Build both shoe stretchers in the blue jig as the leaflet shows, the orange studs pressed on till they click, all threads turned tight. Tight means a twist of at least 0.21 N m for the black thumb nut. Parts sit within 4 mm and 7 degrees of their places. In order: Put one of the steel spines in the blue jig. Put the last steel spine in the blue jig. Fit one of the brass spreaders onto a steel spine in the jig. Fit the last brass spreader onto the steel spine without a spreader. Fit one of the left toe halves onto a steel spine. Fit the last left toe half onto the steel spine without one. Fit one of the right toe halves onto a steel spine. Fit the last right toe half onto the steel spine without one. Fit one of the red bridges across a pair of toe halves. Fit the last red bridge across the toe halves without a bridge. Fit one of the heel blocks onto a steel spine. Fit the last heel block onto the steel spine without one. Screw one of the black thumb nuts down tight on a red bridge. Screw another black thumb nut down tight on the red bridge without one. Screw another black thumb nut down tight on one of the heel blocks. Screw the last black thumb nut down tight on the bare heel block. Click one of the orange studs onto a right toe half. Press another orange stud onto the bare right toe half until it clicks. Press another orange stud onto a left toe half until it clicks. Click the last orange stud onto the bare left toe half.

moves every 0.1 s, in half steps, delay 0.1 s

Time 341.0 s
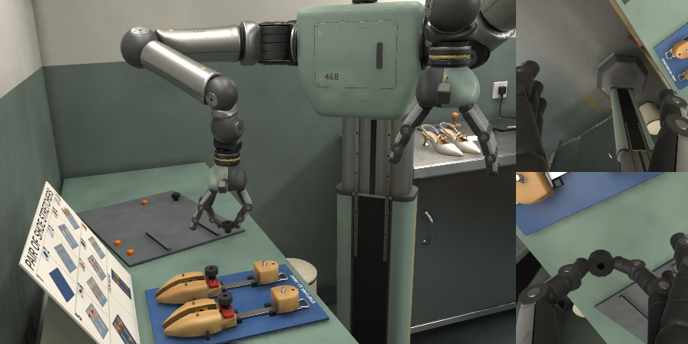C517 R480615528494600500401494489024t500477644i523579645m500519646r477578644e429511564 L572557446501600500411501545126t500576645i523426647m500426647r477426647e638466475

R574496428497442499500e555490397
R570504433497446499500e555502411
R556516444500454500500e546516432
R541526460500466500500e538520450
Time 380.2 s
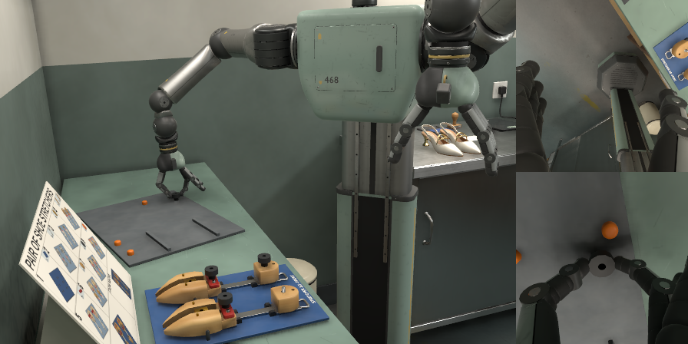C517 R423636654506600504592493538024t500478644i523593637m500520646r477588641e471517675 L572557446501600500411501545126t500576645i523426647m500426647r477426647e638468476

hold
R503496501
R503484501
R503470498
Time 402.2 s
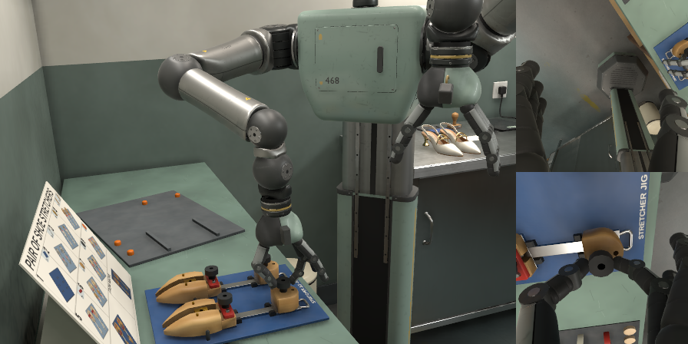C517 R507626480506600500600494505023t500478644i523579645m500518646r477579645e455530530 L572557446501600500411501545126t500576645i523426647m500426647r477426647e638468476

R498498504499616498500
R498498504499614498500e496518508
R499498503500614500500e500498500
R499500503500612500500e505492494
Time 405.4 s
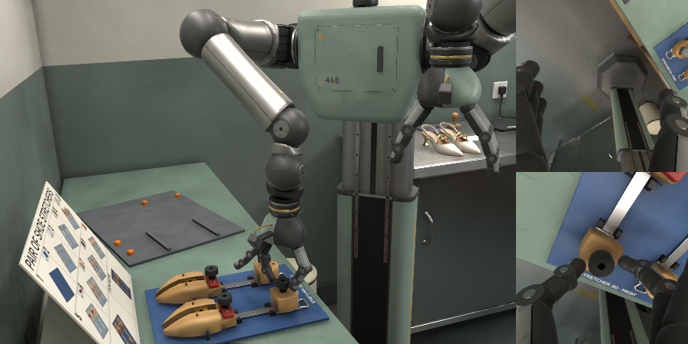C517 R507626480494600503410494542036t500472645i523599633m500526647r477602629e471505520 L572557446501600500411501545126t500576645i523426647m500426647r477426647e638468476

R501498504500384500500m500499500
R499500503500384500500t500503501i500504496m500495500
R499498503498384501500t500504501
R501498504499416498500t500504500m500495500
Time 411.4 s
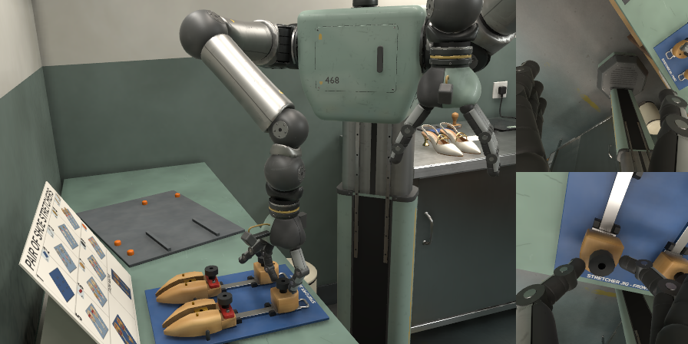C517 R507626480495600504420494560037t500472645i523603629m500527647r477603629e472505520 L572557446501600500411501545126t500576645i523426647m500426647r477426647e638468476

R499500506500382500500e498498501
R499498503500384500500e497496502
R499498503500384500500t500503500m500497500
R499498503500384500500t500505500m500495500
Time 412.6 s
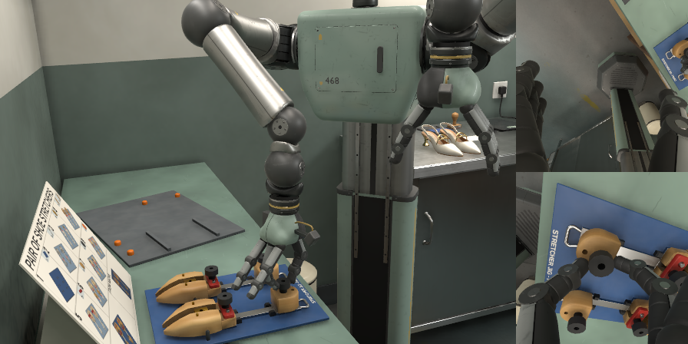C517 R507627480496600496424494435024t500478645i523601631m500519646r477600631e473500520 L572557446501600500411501545126t500576645i523426647m500426647r477426647e638468476

R499498503500564500500t500535481i500493506m500453468r500494505
R498498504500602500500i500494505m500453467r500494505
R498498504500616500500t500535481i500493505m500452467r500493505
R498498504502618499500i500494504
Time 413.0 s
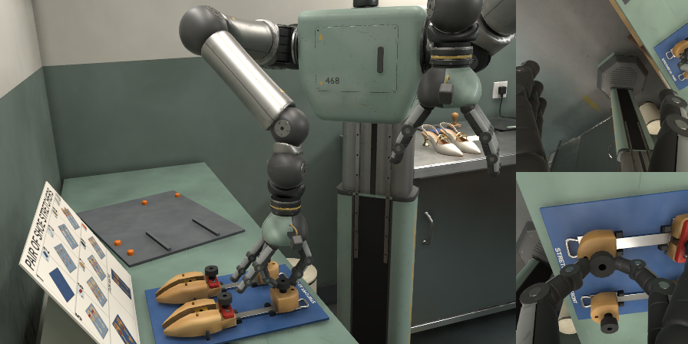C517 R507627480494600500400494494022t500479644i523593637m500519646r477593637e470506520 L572557446501600500411500545126t500576645i523426647m500426647r477426647e638468476

R499498503500618500500r500496503
R501498504500616500500i500496502r500495503
R501498504499618498500i500495503r500495503
R501498504499618498500i500495503m500451466r500498501
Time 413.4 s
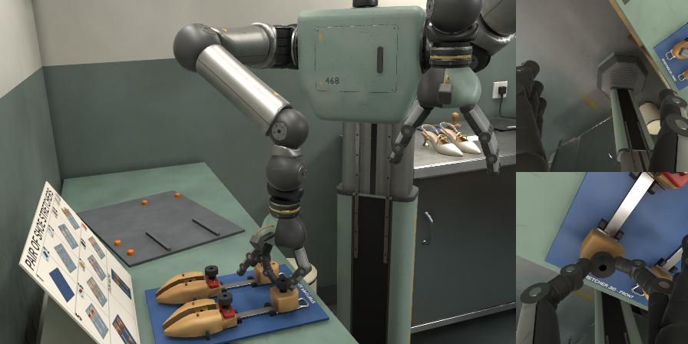C517 R507627480496600504432494573022t500480644i523587641m500519646r477587641e466514522 L572557446501600500411501545126t500576645i523426647m500426647r477426647e638468476

R501498504500618500500i500495503r500498501
R502498503500618500500r500497501
R502498503499614498500e482528512
R501498502499604498500
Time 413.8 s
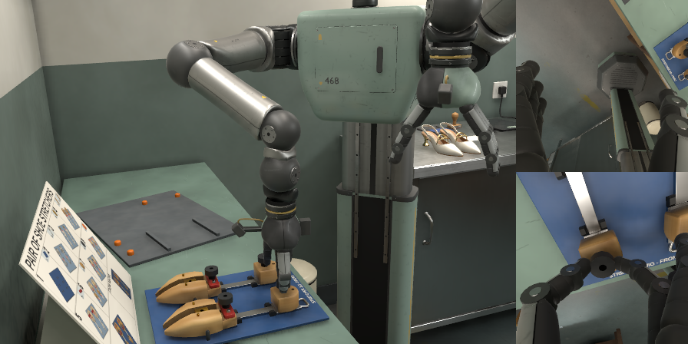C517 R507627481501600506514494599022t500480644i523582644m500519646r477583643e461522525 L572557446501600500411501545126t500576645i523426647m500426647r477426647e638468476

R501498502500580500500r500496502
R504498502500560500500r500495502
R504498502499552498500e495502503
R504498502499550498500e495494503
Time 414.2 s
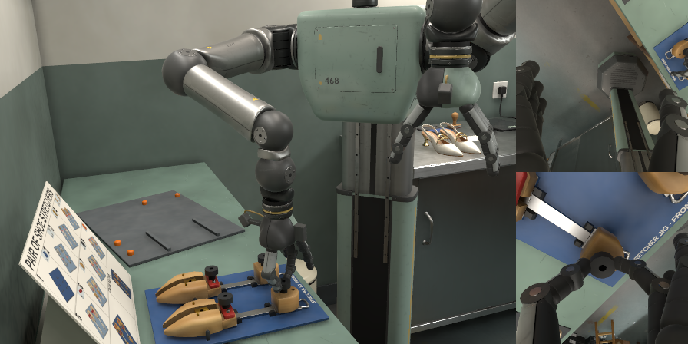C517 R507627481504600505561494579022t500480644i523582644m500519646r477579645e459525527 L572557446501600500411501545126t500576645i523426647m500426647r477426647e638468476

R503498501500550500500
R503496501500550500500
R503498501499550498500
R503498501499550498500e493510507
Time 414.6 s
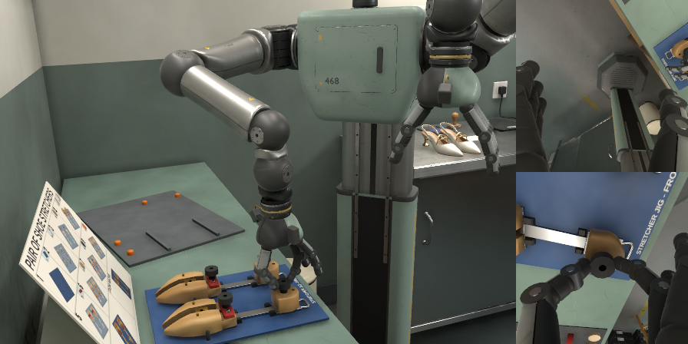C517 R507627481505600504586494551022t500480644i523582644m500519646r477578645e457526528 L572557446501600500411501545126t500576645i523426647m500426647r477426647e638468476

R503498501500550500500
R502498499500550500500
R502498499498552501500
R502498499497548499500
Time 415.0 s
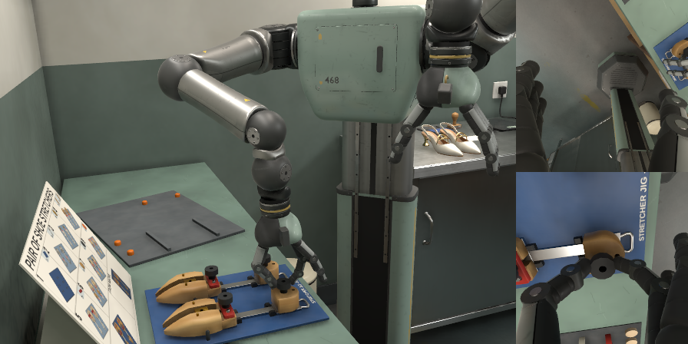C517 R507627481506600501599494511021t500480644i523582644m500519646r477578645e456529530 L572557446501600500411501545126t500576645i523426647m500426647r477426647e638468476

R501498497499534498500
R501498497500522500500
R499498503500496500500
hold
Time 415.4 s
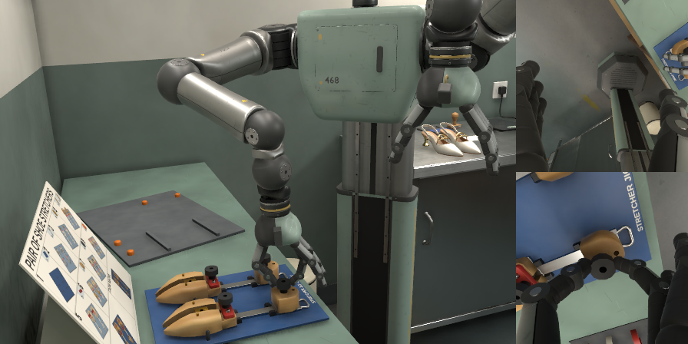C517 R507627481506600501600494502021t500480644i523582644m500519646r477578645e455530531 L572557446501600500411501545126t500576645i523426647m500426647r477426647e638468476

R500498500
hold
hold
R500500500t500524489m500463480
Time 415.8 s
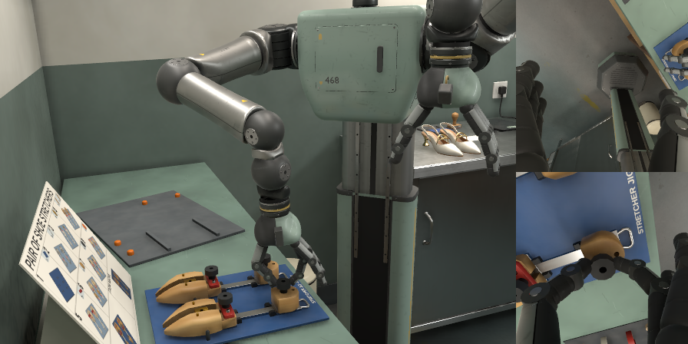C517 R507627481507600501600493504021t500480644i523582644m500519646r477578645e455530531 L572557446501600500411501545126t500576645i523426647m500426647r477426647e638468476

Rt500507497m500488496
Rt500499500m500500501
R500498500m500501500
hold
R501496502t500500499
R501484502t500497500m500502500e501482497
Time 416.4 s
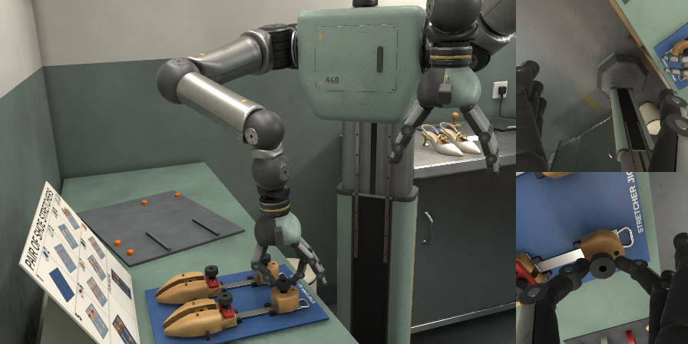C517 R507627481507600501600493504026t500478644i523582644m500522647r477578645e455530531 L572557446501600500411501545126t500576645i523426647m500426647r477426647e638468476

R501474502t500495500i500508495m500504499r500509495e501466494
R499470503t500493501i500512493m500505500r500517491e501468494
R501472504t500496501i500512492r500517491e499478498
R498482504i500511492r500513492
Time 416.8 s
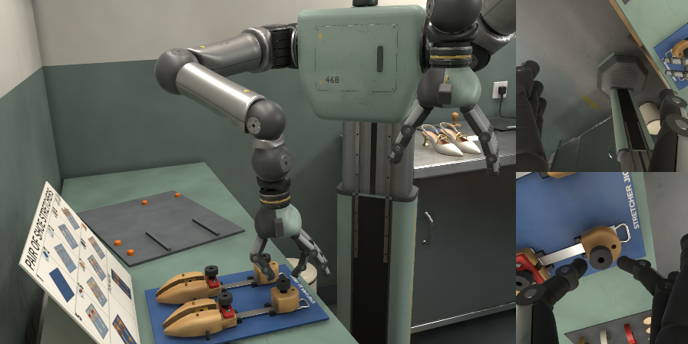C517 R507621481506600501600494504036t500472644i523591638m500526646r477592638e455524530 L572557446501600500411501545126t500576645i523426647m500426647r477426647e638468476

Ri500509493r500510492
Ri500508493r500505496
Ri500506495
Rr500504496
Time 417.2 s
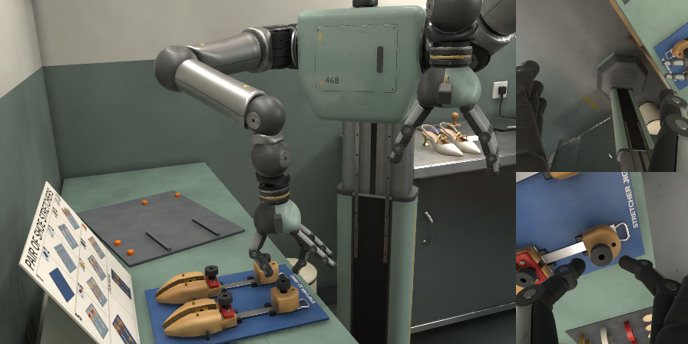C517 R507620481506600501600493504037t500472645i523601631m500527646r477599633e454523530 L572557446501600500411501545126t500576645i523426647m500426647r477426647e638468476

Rt500493502m500507502r500504496
Rt500478505m500522504
Rt500462503m500537502r500503498
Rt500462499m500540498
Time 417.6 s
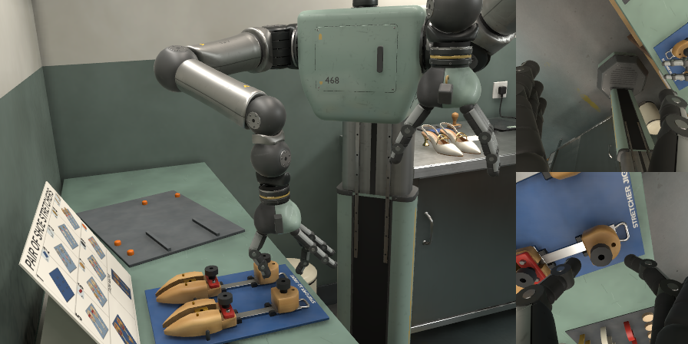C517 R507620481506600501600494504071t500456649i523603629m500545651r477599632e454523530 L572557446501600500411501545126t500576645i523426647m500426647r477426647e638468476

Rt500468496m500529496r500504496
Rr500502498
Rt500490497
hold
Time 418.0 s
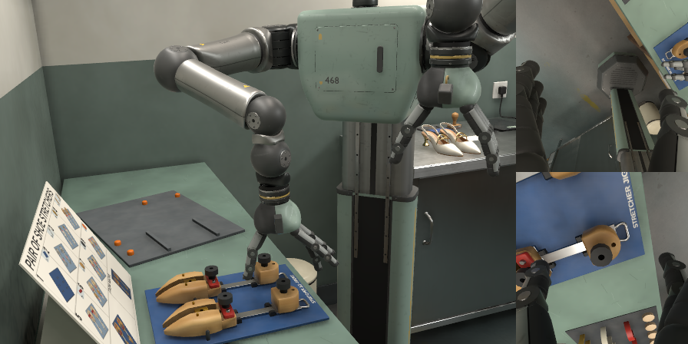C517 R507620481506600501600493504126t500426646i523603629m500573647r477602629e454523530 L572557446501600500411501545126t500576645i523426647m500426647r477426647e638468476

R499496503t500500499m500499500
R499484503t500504499m500495500e502482496
R498472504t500507499m500491500e501466497
R487468513500504500500t500510500m500490500e487468506
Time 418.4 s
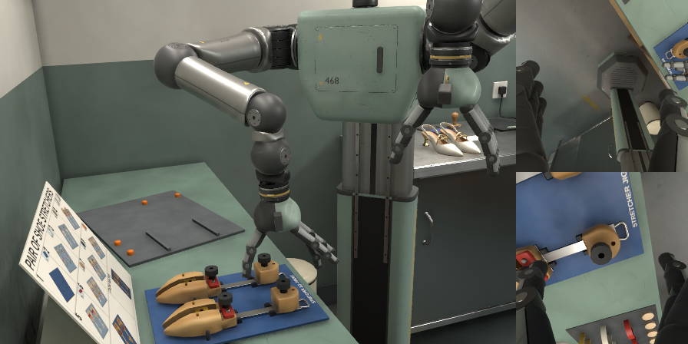C517 R507617481506600501600494504121t500429645i523603629m500569647r477602629e454519530 L572557446501600500411501545126t500576645i523426647m500426647r477426647e638468476

R471474525500508500500t500511500m500489500e471482522
R448486541500514500500t500509500m500489500e452490540
R430496550500520500500t500507500m500489500
R418506561500522500500t500506499m500489499
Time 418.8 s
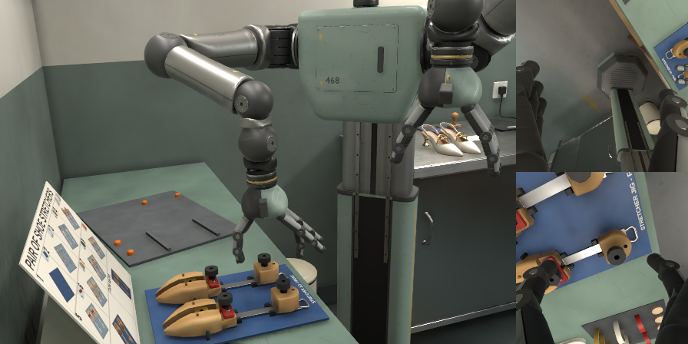C517 R494614490506600500599494492095t500441646i523603629m500554647r477602629e445516539 L572557446501600500411500545126t500576645i523426647m500426647r477426647e638468476

R413512564500524500500t500506499m500489499
R413516567501526502500t500507499m500489496
R411516565501526502500t500508500m500489492e450504580
R415516563500524500500t500508500m500489488e456500581
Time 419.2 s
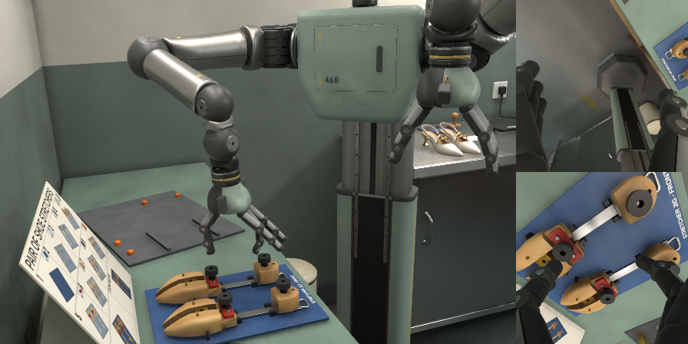C517 R475618504506600499596494473074t500448645i523603629m500540642r477602629e432518557 L572557446501600500411501545126t500576645i523426647m500426647r477426647e638468476

R415516563500524500500t500509498m500489487
R411516565501524502500t500509495m500490491
R411516565501524502500t500509492m500490495
R411516565501526502500t500509490m500490499
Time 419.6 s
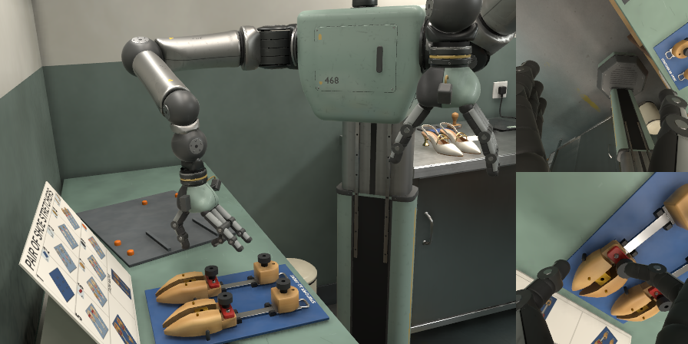C517 R458621516505600499591495458054t500457641i523603629m500529631r477602629e425519578 L572557446501600500411501545126t500576645i523426647m500426647r477426647e638468476

R415516563501526502500t500510488m500495500
R415516563501524502500t500510490m500495500
R413516564501524502500t500509494m500497500
R413516564500524500500t500507498
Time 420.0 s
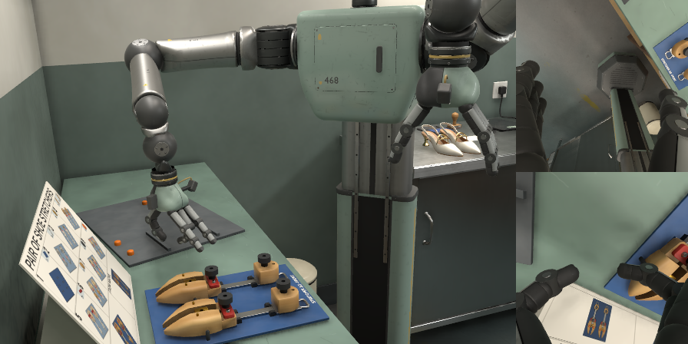C517 R439625530504600498581496441035t500469629i523603629m500522631r477602629e423521596 L572557446501600500411501545126t500576645i523426647m500426647r477426647e638468476

R415516563500524500500t500506500
R414518566501526502500t500507501
R415520563501526502500t500504499m500496498r500499501
R425522556501522502500t500509497i500497502m500486493r500496504
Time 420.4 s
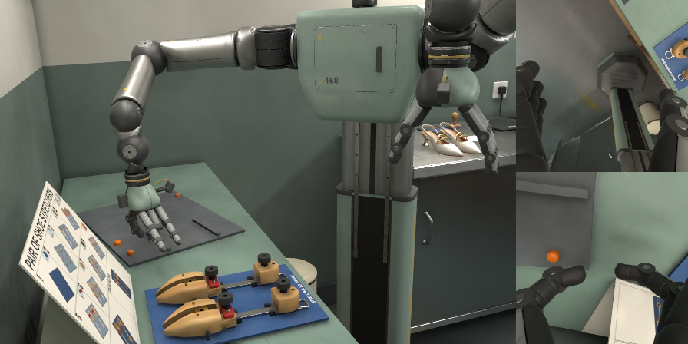C517 R420630544504600498568496427027t500476629i523603629m500520630r477602629e424522610 L572557446501600500411501545126t500576645i523426647m500426647r477426647e638468476

R438526547499518503500t500501500i500499500m500501500r500501500
R458526531499512503500t500502500i500499500m500498500r500500499
R476524519501506502500t500499502i500502498m500508504r500502498
R491514508500502500500i500502499m500504502
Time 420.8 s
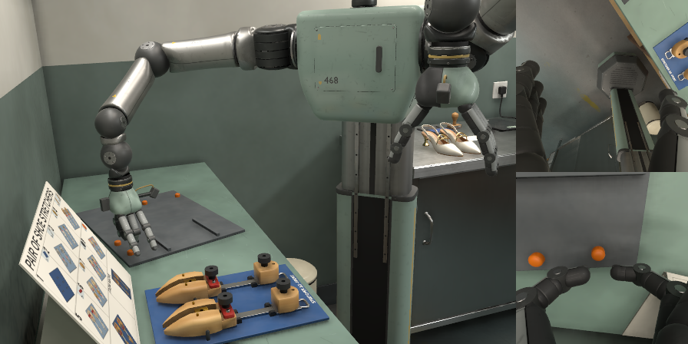C517 R409636551503600498561497421020t500479628i523601630m500517629r477600632e424523613 L572557446501600500411501545126t500576645i523426647m500426647r477426647e638468476

R501504504500502500500i500501500
Rr500504496
R503496501i500499501m500501500
hold
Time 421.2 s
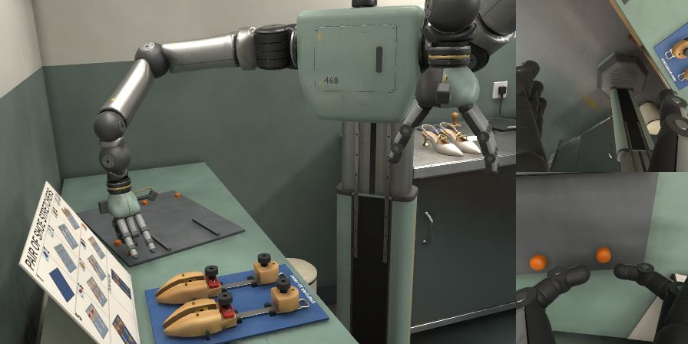C517 R409636552503600498560497420024t500478629i523602629m500520631r477600631e424524613 L572557446501600500411501545126t500576645i523426647m500426647r477426647e638468476

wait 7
R503498501
hold
hold
hold
hold
R504498499
R506496498
hold
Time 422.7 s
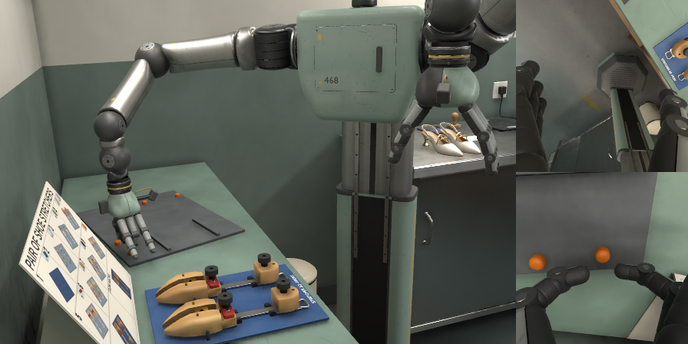C517 R409636551503600498560497420024t500478629i523602629m500520631r477600631e424524613 L572557446501600500411501545126t500576645i523426647m500426647r477426647e638468476

hold
hold
R505512504
R508524504e498502487
R507526503
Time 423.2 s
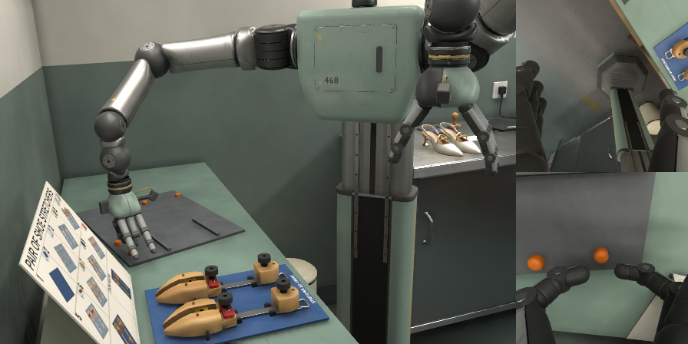C517 R410638551503600498560497420024t500478629i523602629m500520631r477600631e424524612 L572557446501600500411501545126t500576645i523426647m500426647r477426647e638468476

R503522501
R501512502
hold
hold
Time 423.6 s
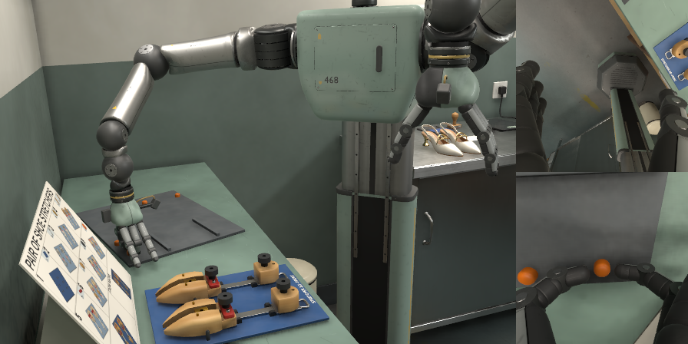C517 R410642551503600498560497420024t500478629i523602629m500520631r477600631e424525610 L572557446501600500411501545126t500576645i523426647m500426647r477426647e638468476

Rt500502500m500498500r500502498
R503498501t500506500m500495500
hold
Rm500495500
Rt500503500m500495500
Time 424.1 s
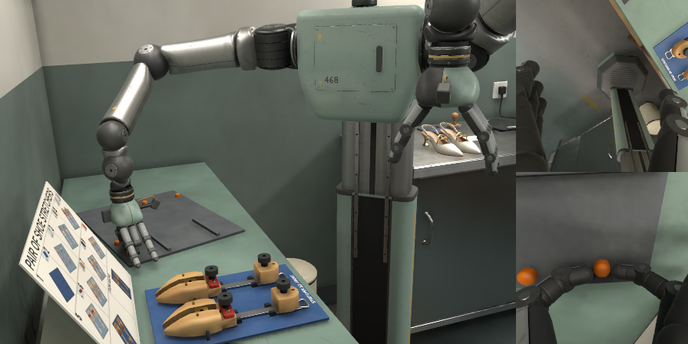C517 R410642551503600498560497420015t500483629i523602629m500516631r477599632e424525610 L572557446501600500411501545126t500576645i523426647m500426647r477426647e638468476

Rt500503500m500495500
Rt500498499m500499500
Rt500500498m500497498r500502498
Rt500502498i500497502m500495497r500500499
Rt500503498i500495504m500494497r500499501
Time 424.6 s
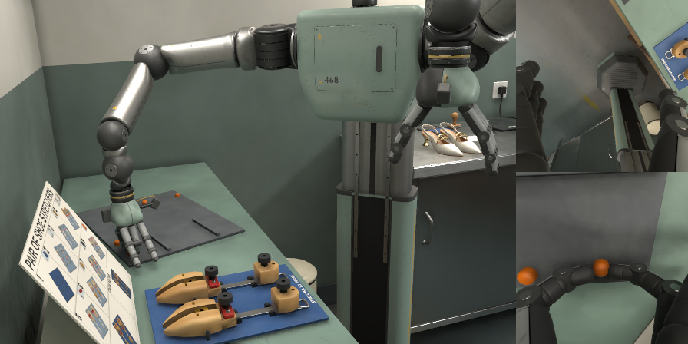C517 R410642551503600498560497420012t500483629i523602629m500513630r477599632e424525610 L572557446501600500411501545126t500576645i523426647m500426647r477426647e638468476

Rt500503499i500495504r500498501
Rt500504499i500498502r500499501
Rt500504498i500499501m500494497r500498502
R503496501t500505498i500499501m500493497r500494504
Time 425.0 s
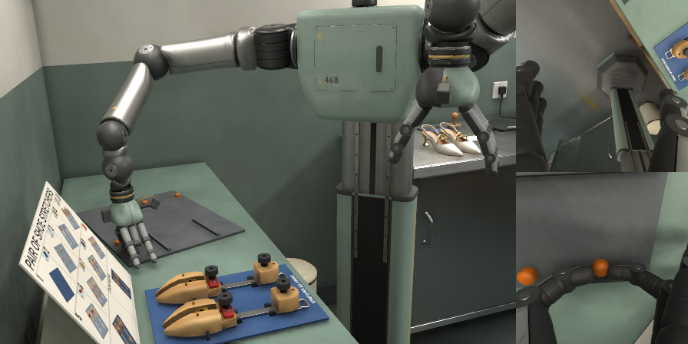C517 R410642551503600498560497420012t500483629i523594636m500513630r477596634e424525610 L572557446501600500411501545126t500576645i523426647m500426647r477426647e638468476

R503484501i500498502m500492496r500495504
R503468501t500506497i500497502m500491496r500495504
R504446499i500497502r500494504
R507430495i500496502r500497502
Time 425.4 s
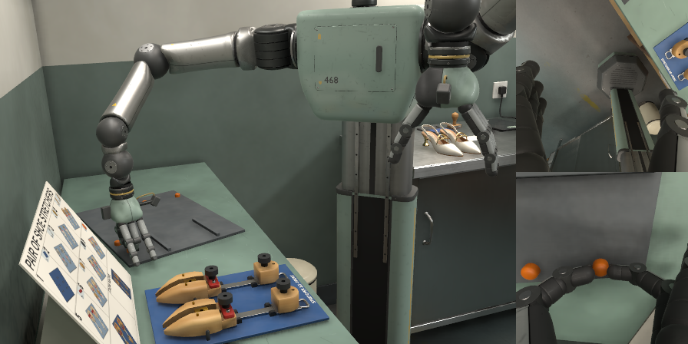C517 R410638551503600498560497420011t500483629i523592638m500513630r477591638e424523613 L572557446501600500411501545126t500576645i523426647m500426647r477426647e638468476

R515418487500502500500i500496503
R525414476500504500500i500495503r500498501
R534424465500506500500i500495503
R542442455500506500500i500499501
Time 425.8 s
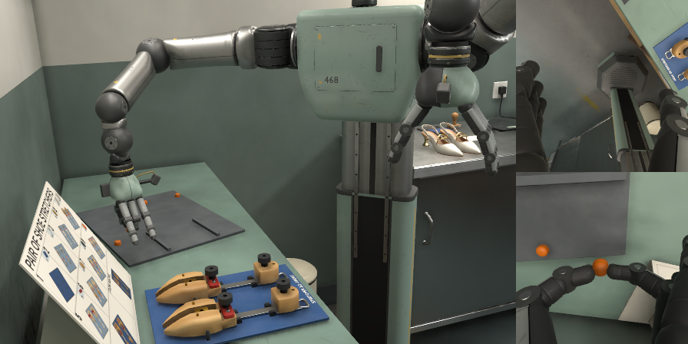C517 R414620547503600497559496419011t500483629i523587641m500513631r477587641e425519615 L572557446501600500411501545126t500576645i523426647m500426647r477426647e638468476

R553460442500508500500i500498501r500497501e491486448 Le494500499
R560474432502510499500
R566486426500512500500i500500499r500497502
R570496425500512500500i500499500r500495502
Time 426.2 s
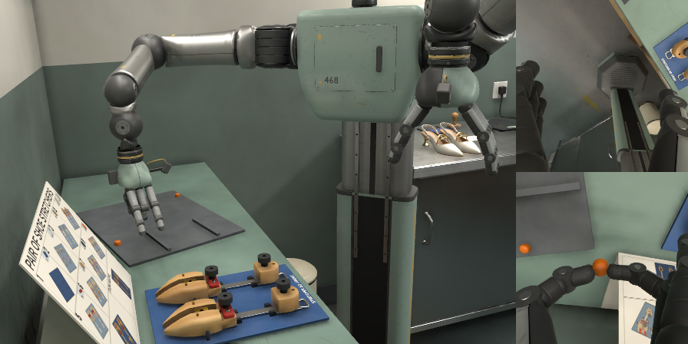C517 R426613532502600497552497415011t500483629i523584643m500513631r477584642e423517603 L572557446501600500411501545126t500576645i523426647m500426647r477426647e638468476

R572498424500512500500i500498501
R571498423500512500500i500495502r500498501
R569504424500510500500r500498501
R567514428500510500500e515504405
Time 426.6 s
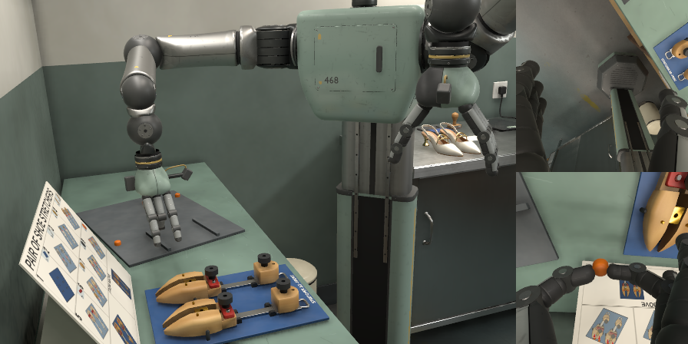C517 R440613517502600498545497411011t500483629i523581644m500513631r477580644e424518584 L572557446501600500411501545126t500576645i523426647m500426647r477426647e638468476

R558526436498510501500i500497501
R545536450498508501500
R532548466500506500500
R521554478
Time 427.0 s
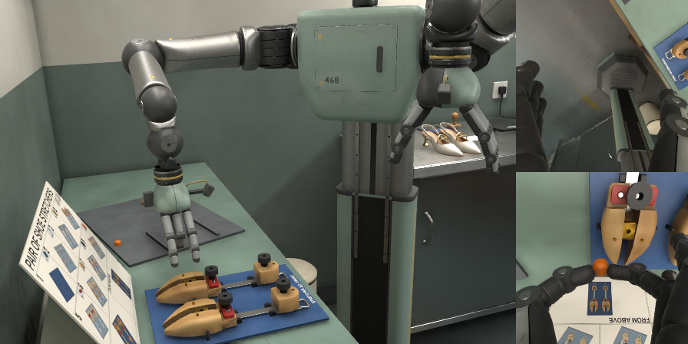C517 R451620504501600498539498408011t500483629i523578645m500513631r477578645e428522569 L572557446501600500411501545126t500576645i523426647m500426647r477426647e638468476

R510548490497502499500
R505536497
R501518502
hold
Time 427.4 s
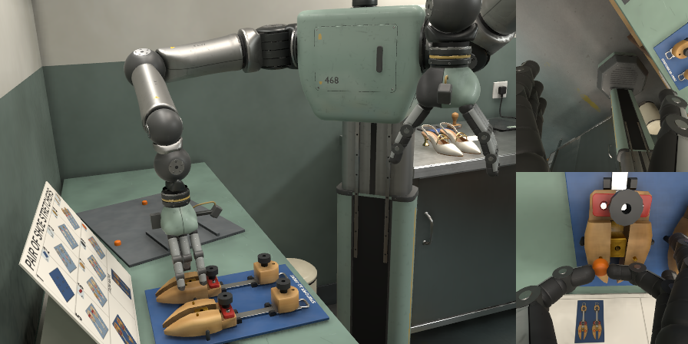C517 R453630501501600497538497408011t500483629i523578645m500513631r477578645e429527566 L572557446501600500411501545126t500576645i523426647m500426647r477426647e638468476

hold
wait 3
R499498503
hold
hold
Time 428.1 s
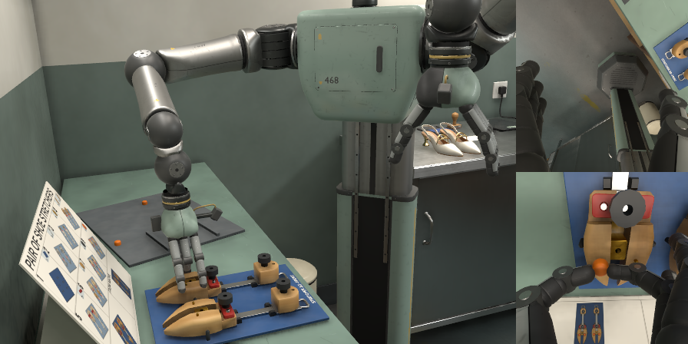C517 R453630502501600497538497408011t500483629i523578645m500513631r477578645e429526567 L572557446501600500411501545126t500576645i523426647m500426647r477426647e638468476

hold
R501502502
R500506500
R500508500
hold
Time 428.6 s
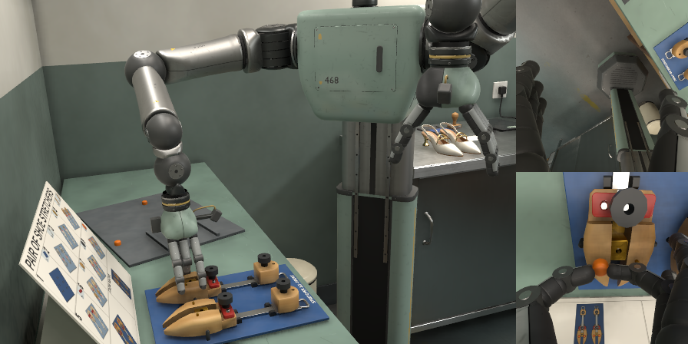C517 R453631501501600497538497408011t500483629i523578645m500513631r477578645e429527566 L572557446501600500411501545126t500576645i523426647m500426647r477426647e638468476

R501502502
R501502502
R501502502
R501502502
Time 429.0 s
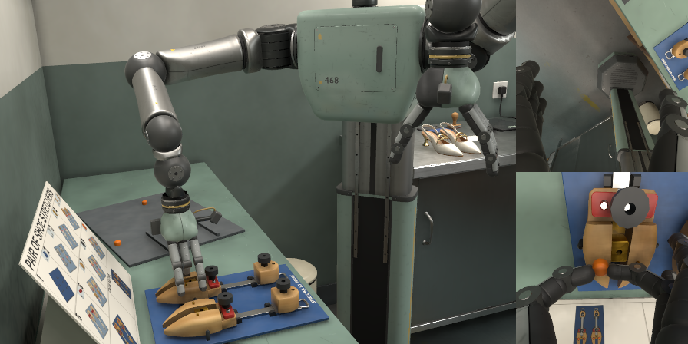C517 R453632501501600497538497408011t500483629i523578645m500513631r477578645e429527566 L572557446501600500411501545126t500576645i523426647m500426647r477426647e638468476

R501504502
R501504502
R501504502
R501498502
hold
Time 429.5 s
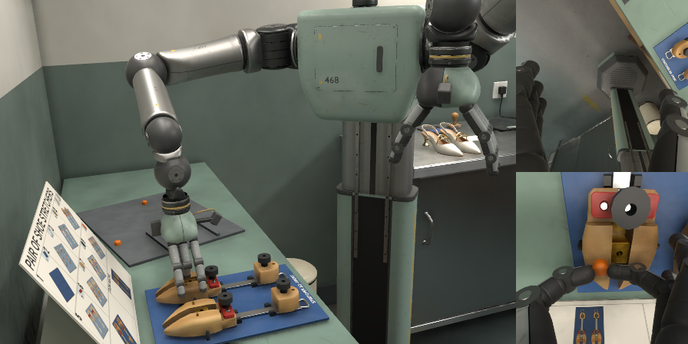C517 R453632501501600497538497408011t500484629i523578645m500513631r477578645e429528566 L572557446501600500411501545126t500576645i523426647m500426647r477426647e638468476

hold
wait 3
R502500503t500511494i500504499m500483489r500503498
R502504503t500519488i500505498m500472479r500504498
R501506502t500524482i500503499m500466469r500503498
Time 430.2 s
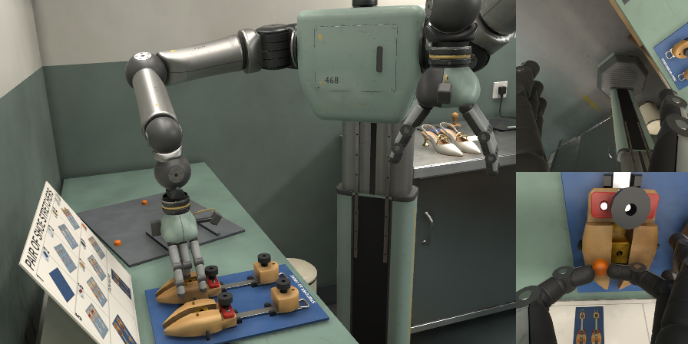C517 R453632501501600497538497408011t500484629i523580644m500513631r477579645e429528566 L572557446501600500411501545126t500576645i523426647m500426647r477426647e638468476

R501510502i500499500r500499500
R501512502t500524482i500497501
R501516502m500465469r500497501
R501518502i500498501
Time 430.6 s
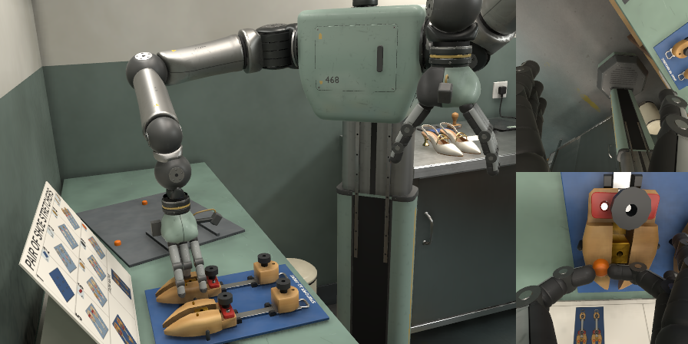C517 R453632501501600497538496408011t500484629i523579644m500513630r477579644e429528566 L572557446501600500411501545126t500576645i523426647m500426647r477426647e638468476

R501522502
R501524502
R501526502
R501528502
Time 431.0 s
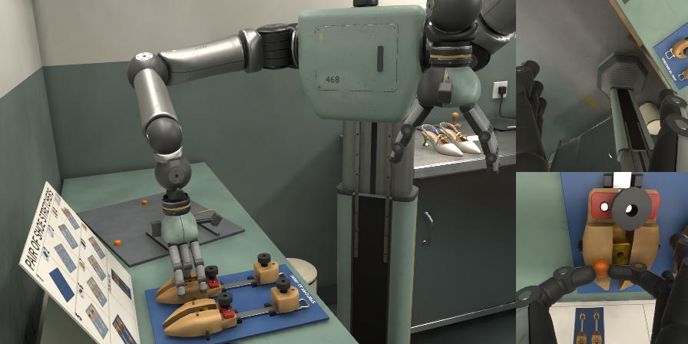C517 R453633501501600496538496408011t500484628i523578645m500513630r477578644e429529566 L572557446501600500411501545126t500576645i523426647m500426647r477426647e638468476

R501530504
R501532504
R501536504
R498500501500500500500
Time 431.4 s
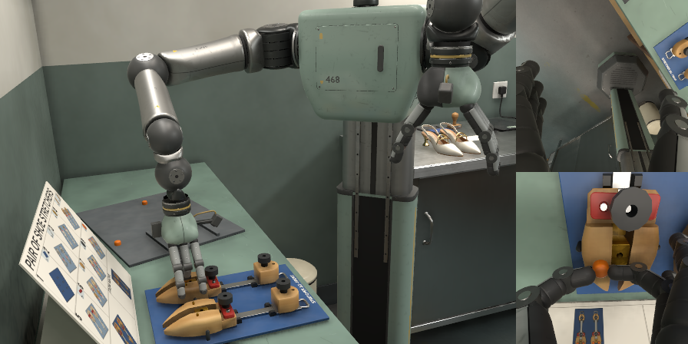C517 R453633501501600496538496408011t500484626i523578645m500513629r477578644e429529566 L573557446501600500411501545126t500576645i523426647m500426647r477426647e638468476

R499500503502500499500t500524486m500465472r500499501
L498498501
Rt500523483m500465469
hold
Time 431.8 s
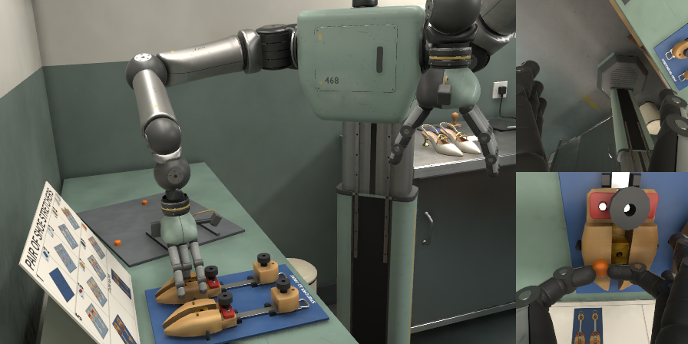C517 R453633501502600496538496408010t500485628i523578645m500513630r477578645e429529566 L572557446501600500411501545126t500576645i523426647m500426647r477426647e638468476

hold
hold
R502506503503500501500t500518488m500471478
Rt500507496m500488494
